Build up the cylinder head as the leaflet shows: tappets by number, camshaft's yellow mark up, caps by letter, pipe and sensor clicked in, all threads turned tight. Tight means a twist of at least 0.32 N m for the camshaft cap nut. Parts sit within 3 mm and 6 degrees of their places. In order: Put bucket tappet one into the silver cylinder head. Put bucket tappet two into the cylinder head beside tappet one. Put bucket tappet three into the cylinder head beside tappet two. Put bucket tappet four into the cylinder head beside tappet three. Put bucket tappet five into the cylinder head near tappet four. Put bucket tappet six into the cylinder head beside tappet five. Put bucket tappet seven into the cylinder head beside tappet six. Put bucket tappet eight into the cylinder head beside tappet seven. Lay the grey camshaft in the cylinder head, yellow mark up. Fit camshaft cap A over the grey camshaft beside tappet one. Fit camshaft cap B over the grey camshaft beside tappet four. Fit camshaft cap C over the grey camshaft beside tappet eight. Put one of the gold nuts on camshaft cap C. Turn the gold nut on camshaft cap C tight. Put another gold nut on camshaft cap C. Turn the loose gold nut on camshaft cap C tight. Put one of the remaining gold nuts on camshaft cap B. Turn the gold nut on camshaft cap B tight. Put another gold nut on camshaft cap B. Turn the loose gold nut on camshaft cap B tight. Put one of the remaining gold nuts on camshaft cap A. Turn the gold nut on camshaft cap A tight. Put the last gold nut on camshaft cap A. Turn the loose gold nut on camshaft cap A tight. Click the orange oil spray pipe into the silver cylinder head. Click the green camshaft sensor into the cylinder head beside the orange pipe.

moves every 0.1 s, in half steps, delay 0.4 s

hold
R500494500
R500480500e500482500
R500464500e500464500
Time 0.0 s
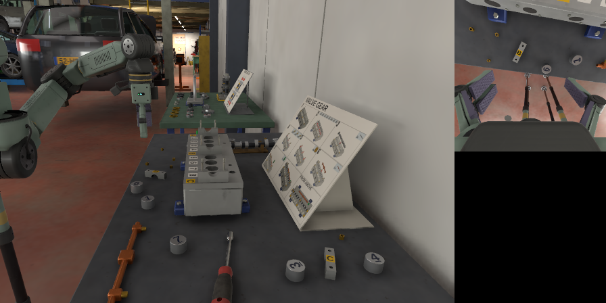C519 R434562471500600500523500403120e357529508

R500456500e500456500
R500456500e500458500
R500462500e500460500
R500476500e498470501
hold
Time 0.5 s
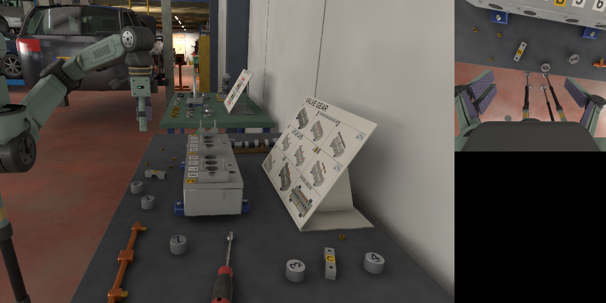C519 R434556471500600500523500403120e357525508

hold
hold
hold
hold
R506512477500476500489
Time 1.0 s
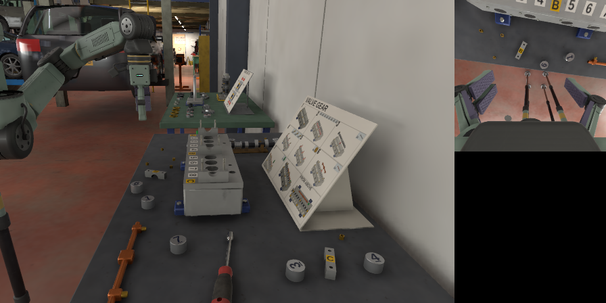C519 R434549471500600500523500403120e357516508

R512526451500448500474e526492498
R516534431500430500500e535486493
R520542422500420500461e545486490
R518542418500416500500e561502495
R521544415499412498461e574516500
R521552419499414498500e580526497
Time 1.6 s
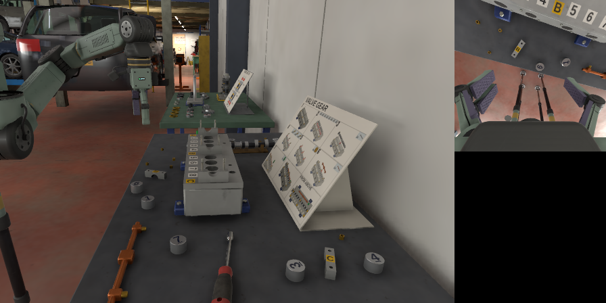C519 R435552466500600500541500409116e359515507

R520564422497416499470e584540497
R517582433497430499500e570536495
R512596449500446500500e562544497
R506582472500468500500e540548504
R503560489499486498500e517536507
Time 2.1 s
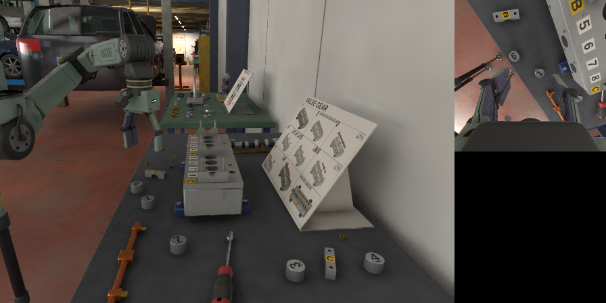C519 R441564443500600501594500467073e377516505

R501530497
R500508500
hold
hold
R499516503
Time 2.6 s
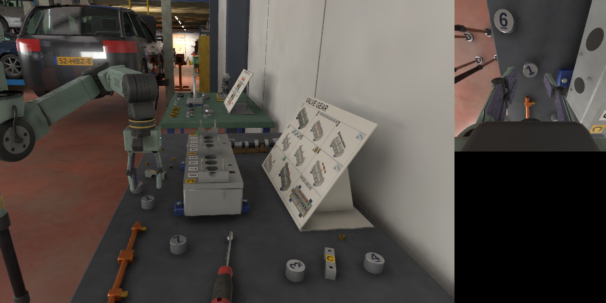C519 R444586431500600500600500509053e392527505

R499532503
R501536502
R500532500
R500518500
R500506500
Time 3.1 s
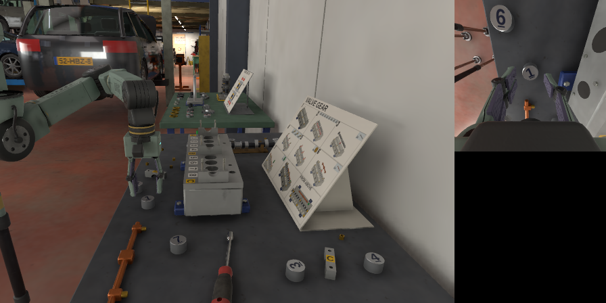C519 R444590431500600500600500509053e392528505

R500500500
R500500500500500500474
hold
hold
hold
hold
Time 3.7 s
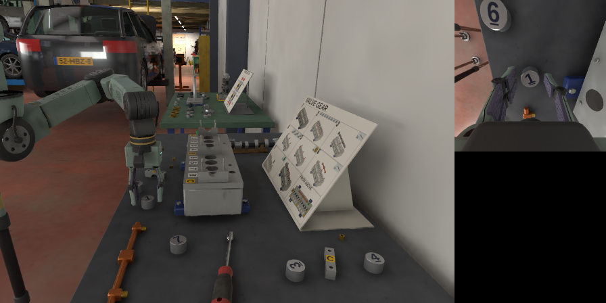C519 R444595432500600500600500509053e392531506

hold
hold
hold
R500500500500500500504
hold
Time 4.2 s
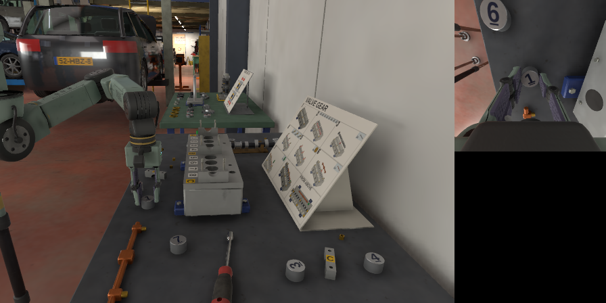C519 R444595432500600500600500509034e393531506

hold
hold
hold
R501472502
R503440505
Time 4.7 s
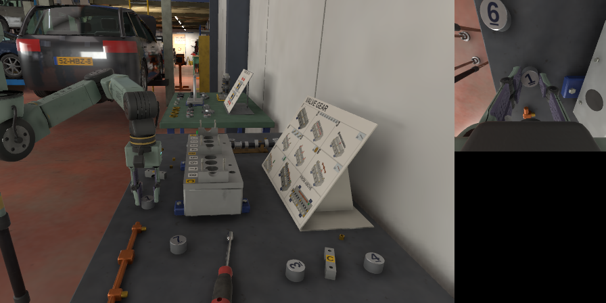C519 R444595432500600500600500509033e392531506

R509414518
R517400536
R529406559
R538424577
R547444595
R551466602
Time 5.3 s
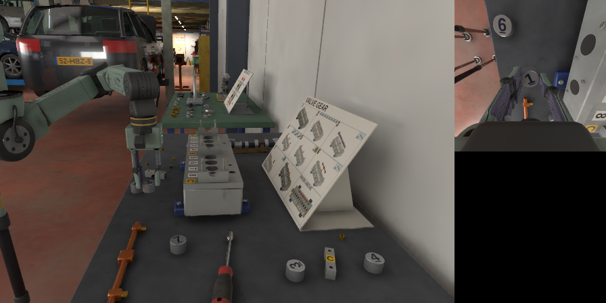C519 R445581435500600500600500509033e390526506

R552480608
R555486613
R556488611
R556488611
R553490610
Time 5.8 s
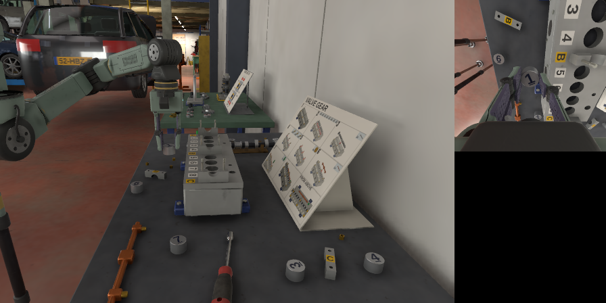C519 R457564458500600500600500509033e384524507

R553490610
R555496609
R550506596
R534526566
R517540532
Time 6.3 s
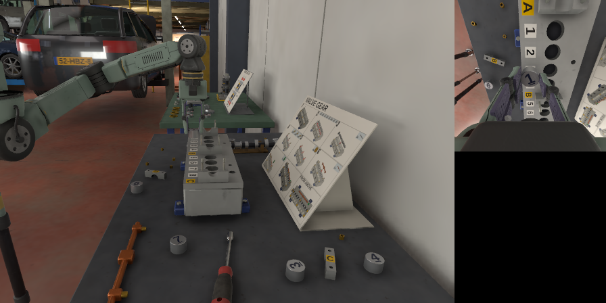C519 R472560489500600499600501509033e386526507

R506530512
hold
hold
hold
R502510499
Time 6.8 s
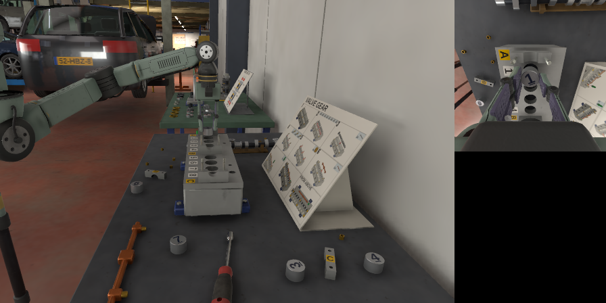C519 R480566507500600500600500509033e394529505

R502518499
R500522500
R500520500
R500514500
hold
hold
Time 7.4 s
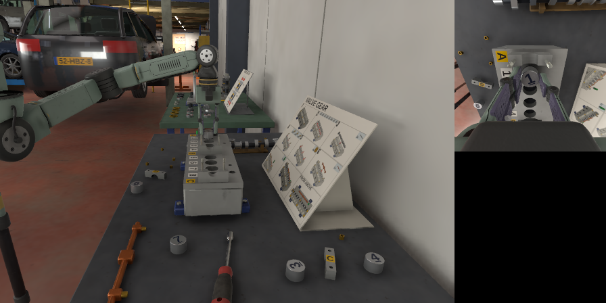C519 R481568507500600500600500509033e393530505

R500500500500500500512
hold
hold
hold
hold
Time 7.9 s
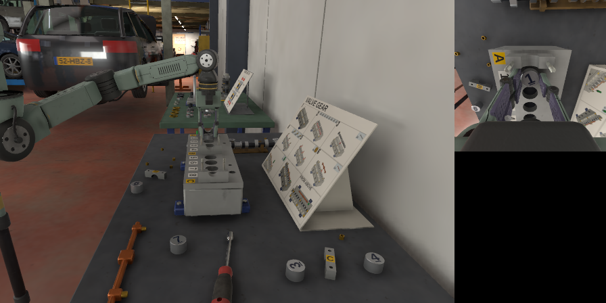C519 R481571507500600500600500509033e393532506

hold
R502478499
R511456499
R537446497
R563450494
R579482492500500500500
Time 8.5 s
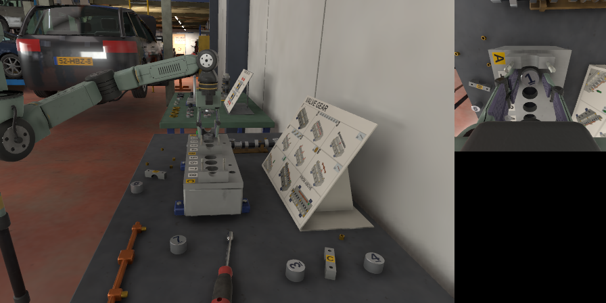C519 R481571507500600500600500509045e393532506

R582516493
R555536496
R524540499
R507526501
hold
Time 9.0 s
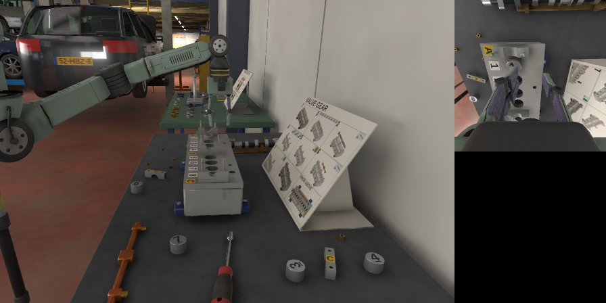C519 R493560506500600500600500509045e407526496

hold
hold
B501501500
B503504499
B505508498
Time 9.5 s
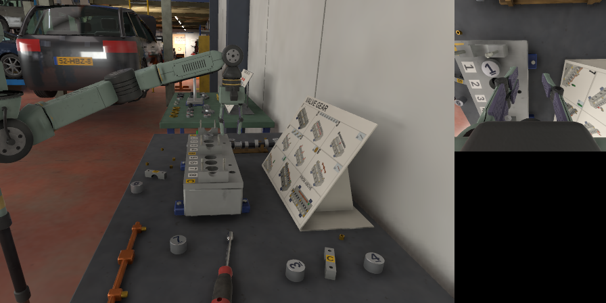C519 R500567505500600500600500509045e414530492

R501502502 B508513497
B511517496
B514521496
B516526495
B518529494
B520531493
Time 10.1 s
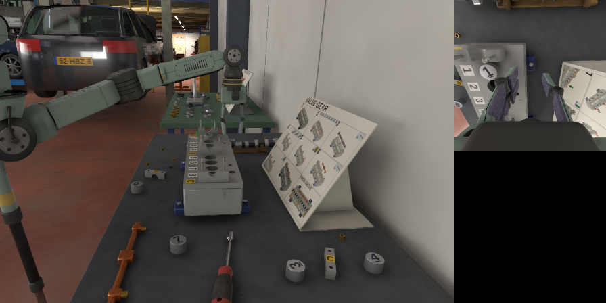C519 R502567508500600500600500508045e416530495

B522534492
B524536492
B526539491
B527540491
B527541491
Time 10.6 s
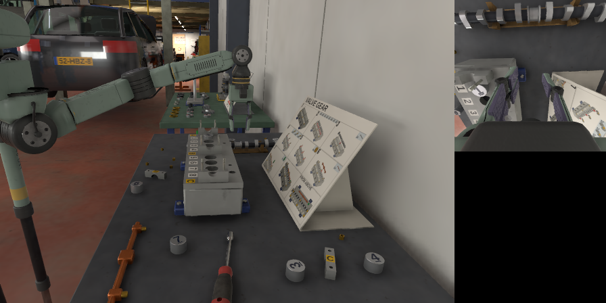C519 R510567520500600500600500506045e423530509

B527543491
B527542491
B527542491
B527541491
B527541491
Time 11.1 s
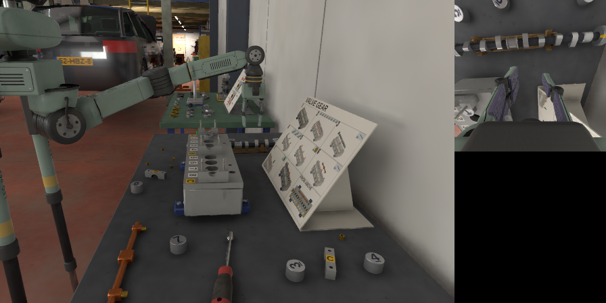C519 R523567537500600500600500503045e436530529

B526539491
B524537492
B523535492
B521533493
B519529494
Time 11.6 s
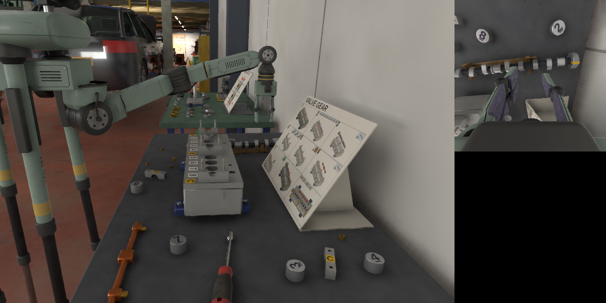C519 R537567555500600500600500499045e450530551

B517526494
B514522495
B512518496
B509514497
B506510498
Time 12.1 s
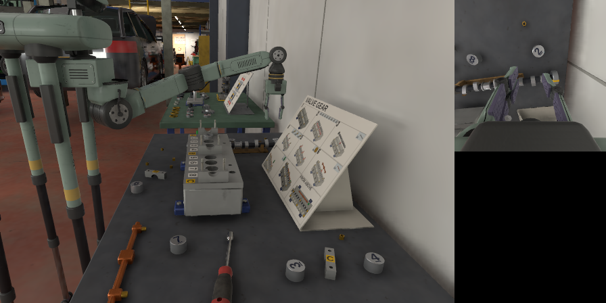C519 R549567570500600500600500496045e461530567

B503506499
hold
hold
R497520499500488500505
R496546497500478500506
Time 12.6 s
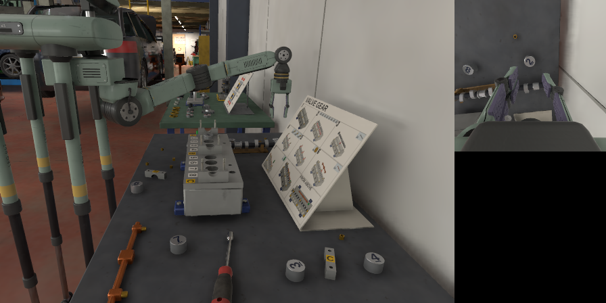C519 R555567577500600500600500495045e467530575

R497568499500482500500
R498576501500488500500
R498566501
R500548500
R499524498
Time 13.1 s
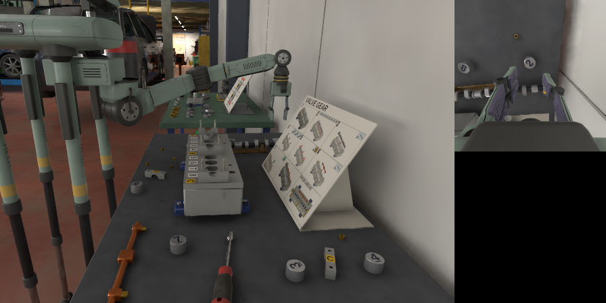C519 R554572576500600500600500503050e466532578

R500506500
R500500500
hold
R500502500
R500516500
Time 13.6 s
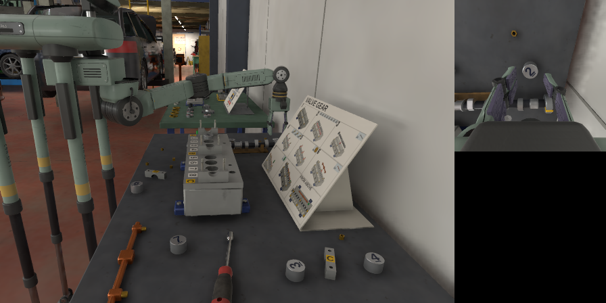C519 R554587576500600500600500509051e465539582

R500530500500498500500
R500536500
R500532500
R500520500
hold
hold
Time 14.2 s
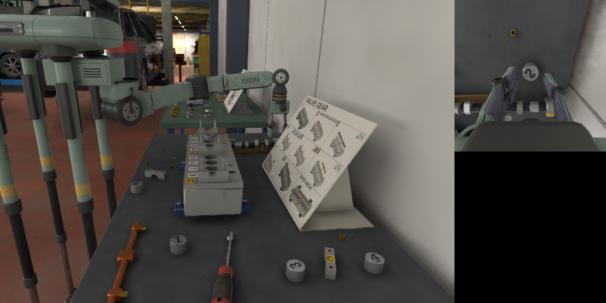C519 R554591576500600500600500509051e465541582

R500498500500500500476
hold
hold
hold
hold
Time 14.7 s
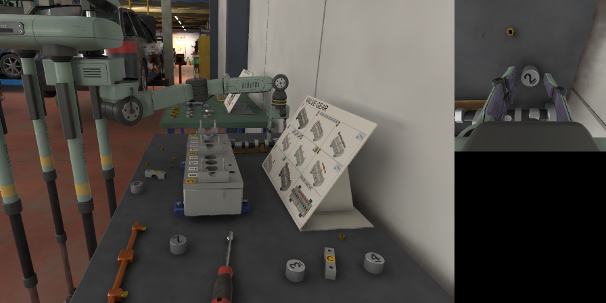C519 R554595576500600500600500509051e464543583

hold
hold
R500500500500500500493
hold
hold
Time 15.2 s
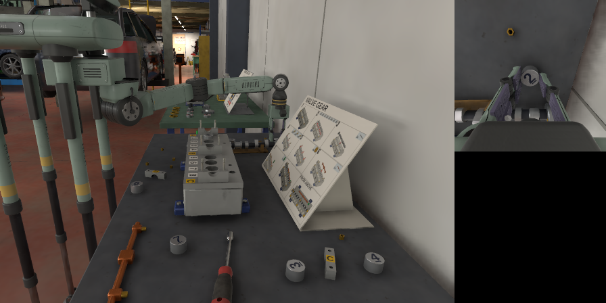C519 R554595576500600500600500509034e464543583

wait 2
R497472499
R494440492
R478416475
R461408455
R442422438
R430440422
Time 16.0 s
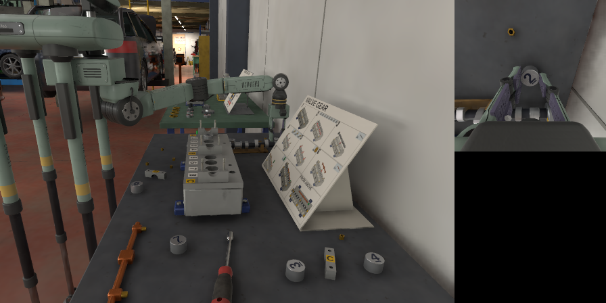C519 R554593576500600500600500509033e464542583

R423456414
R419460409
R420464411
R419462409
R421464410
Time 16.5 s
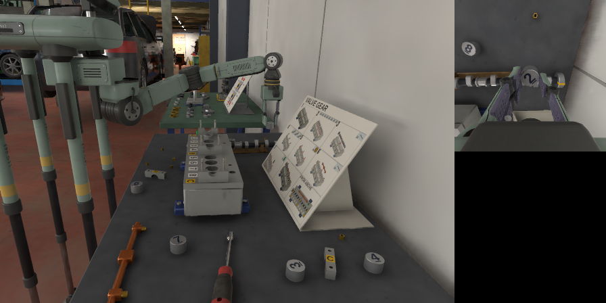C519 R542572563501600501600499509033e457531587

R421462410
R419462409
R419462409
R418462408
R421464410
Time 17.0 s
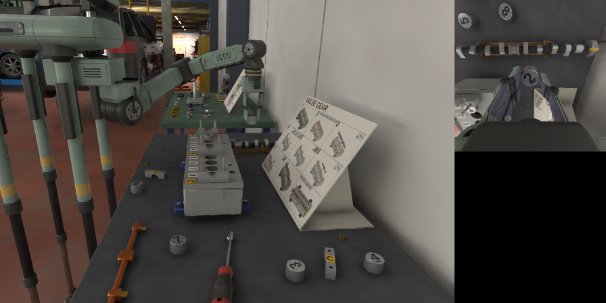C519 R520561538501600501600499509033e449523589

R420476408
R420494407e519478472
R432534423e540518481
R451570445e541536492
R472576467
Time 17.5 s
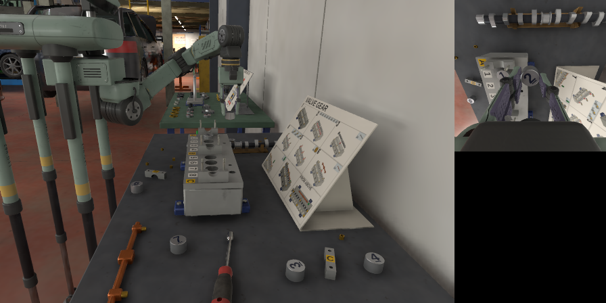C519 R498551514501600501600499510033e448514585

R488562486
R498532496
hold
R500500500
hold
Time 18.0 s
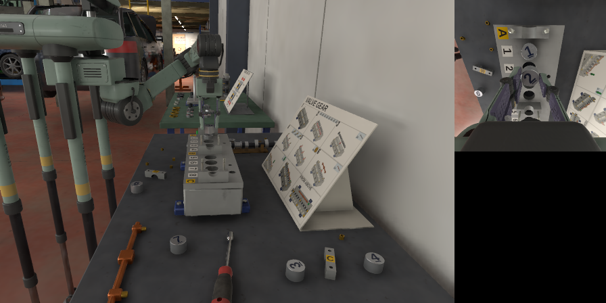C519 R482562496500600501600500509033e455515580

R500502500
R501508502
R500516504
R499522503
R500522500
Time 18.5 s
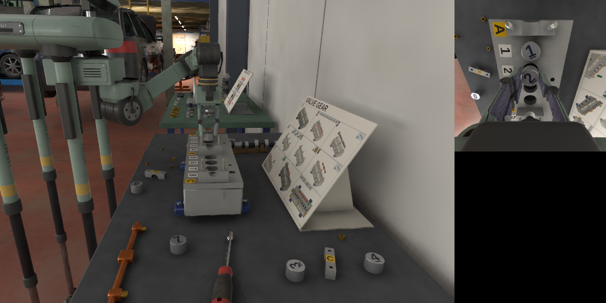C519 R481566495500600500600500509033e456517581

R500514500
R500504500
hold
hold
R500500500500500500512
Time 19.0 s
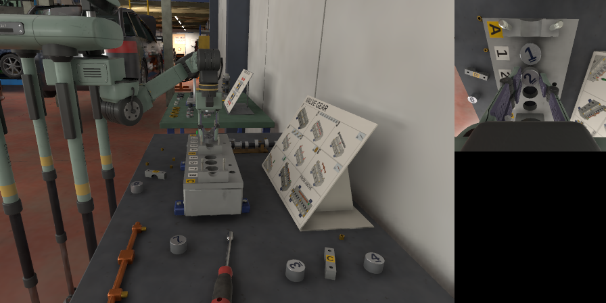C519 R482571496500600500600500509033e456519582

hold
hold
hold
hold
hold
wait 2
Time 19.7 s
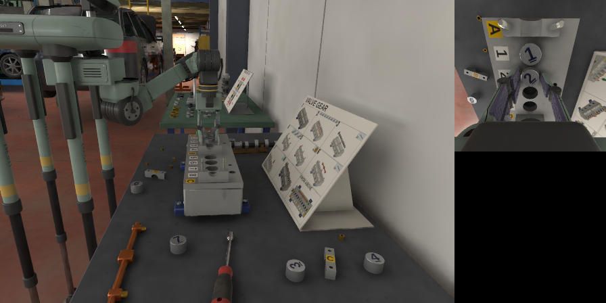C519 R481571496500600500600500509044e456519582

R505472497
R517448493
R549454477
R583472461
R606496452
R612516450
R607524451
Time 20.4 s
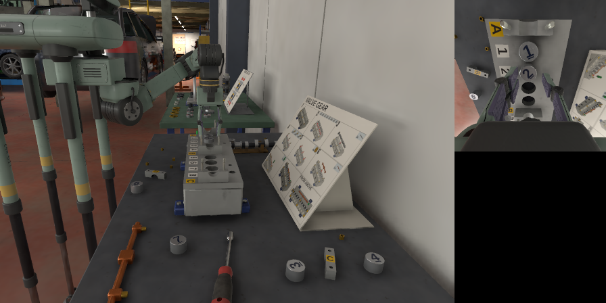C519 R483565495500600500600500509045e456517581

R600526454
R574534466
R544538481
R519524492
hold
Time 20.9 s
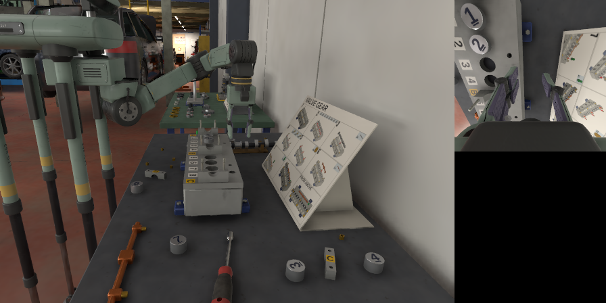C519 R510565483499600500600501509045e472517563

hold
hold
hold
B500499500
B500495500
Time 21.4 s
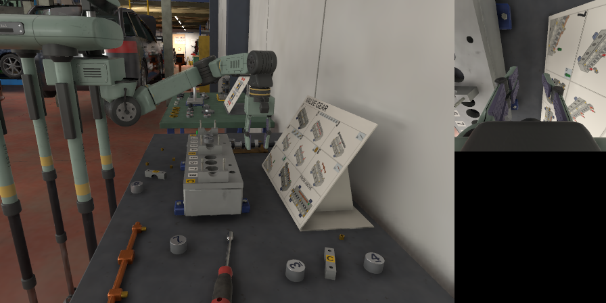C519 R521571478500600500600500509045e477521556

B500491500
B500487500
B500483500
B500479500
B500476500
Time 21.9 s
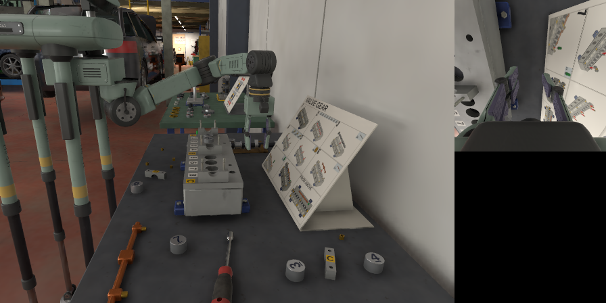C519 R521571477500600500600500509045e477521555

B500473500
B500471500
B500468500
B500466500
B500463499
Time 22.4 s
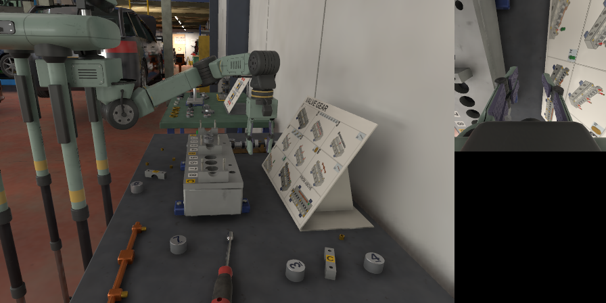C519 R522571466500600500600500509045e478521546

B499461499
B499459500
B500458500
B500457500
B500456500
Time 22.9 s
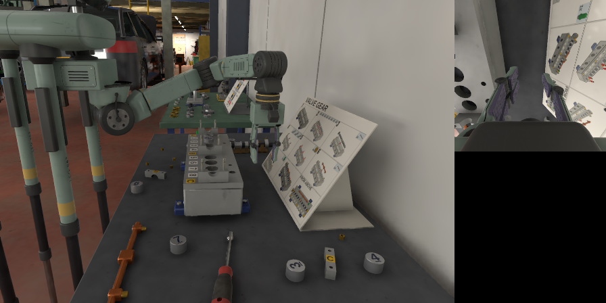C519 R524571447500600500600500509045e480521527

B500456500
B500457500
B500457500
B500458500
B499458500
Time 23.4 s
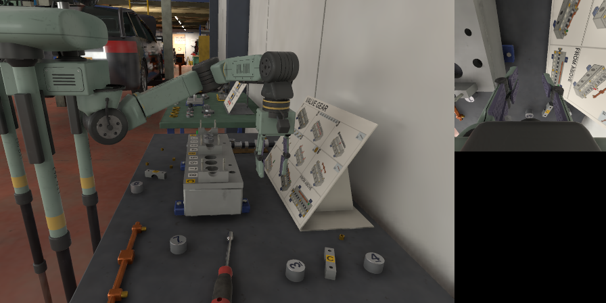C519 R526571423500600500600500509045e482521504

B499459500
B500461499
B500463499
B500466500
B500468500
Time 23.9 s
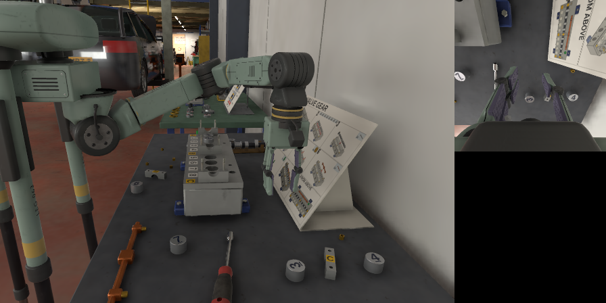C519 R528571399500600500600500509045e484521480

R500500500 B500471500
B500474500
B500477500
B500481500
B500484500
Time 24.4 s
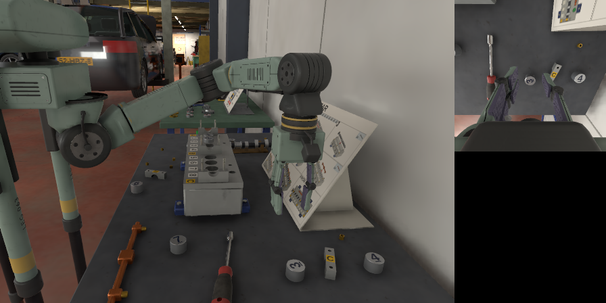C519 R529571380500600500600500509045e486521460

B500487500
B500491500
B500495500
hold
hold
